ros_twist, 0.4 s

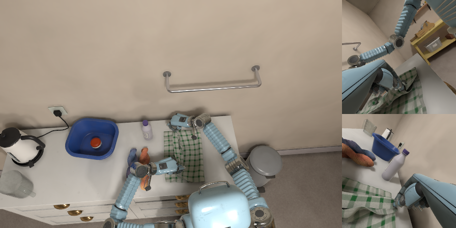R 662 115 882, 0 1 -100, 45 89 1, 0, tips 18 75 126, 19 90 127, 7 69 67, -10 64 58, -22 62 51. L 396 114 881, 4 -23 -97, -18 96 -23, 0, tips 18 -82 125, 18 -97 126, 6 -71 78, -9 -64 58, -22 -62 51. Camera -44 156 2232, 52 -2 -86, -7 -100 -2

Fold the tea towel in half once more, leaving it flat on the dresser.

right_twist: {linear: {x: 0.005, y: 0.042, z: -0.052}, angular: {x: 0.04, y: -0.01, z: -0.04}}
right_gripper: {position: 0.000}
right_thumb: {thumb_x: 0.000, thumb_y: 0.000, thumb_z: 0.000}
right_index: {index_x: 0.000, index_y: 0.000, index_z: 0.000}
right_middle: {middle_x: 0.000, middle_y: 0.000, middle_z: 0.000}
right_ring: {ring_x: 0.000, ring_y: 0.000, ring_z: 0.000}
right_little: {little_x: 0.000, little_y: 0.000, little_z: 0.000}
left_twist: {linear: {x: 0.001, y: 0.037, z: -0.050}, angular: {x: 0.17, y: 0.03, z: -0.04}}
left_gripper: {position: 0.000}
left_thumb: {thumb_x: 0.000, thumb_y: 0.000, thumb_z: 0.000}
left_index: {index_x: 0.000, index_y: 0.000, index_z: 0.000}
left_middle: {middle_x: 0.000, middle_y: 0.000, middle_z: 0.000}
left_ring: {ring_x: 0.000, ring_y: 0.000, ring_z: 0.000}
left_little: {little_x: 0.000, little_y: 0.000, little_z: 0.000}
